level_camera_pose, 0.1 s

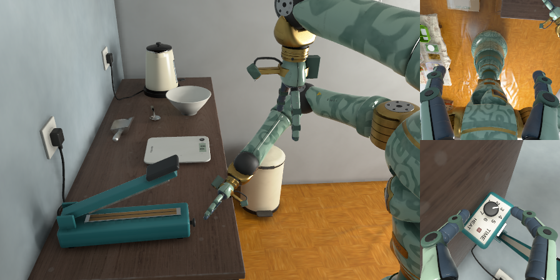R -10 604 684, -61 46 -64, 7 -78 -63, 41, tips 0 -26 96, 0 26 97. L 120 243 494, 0 100 0, -6 0 100, 83, tips 0 50 96, 0 -49 97. Camera 643, 0 49 87, 100 0 0
R498651421439546436507422437041t500500500i500500500 L530561374500600500494500600083t500500500i500500500

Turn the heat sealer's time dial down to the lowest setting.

R495652420439546436507422437032t500505500i500495500
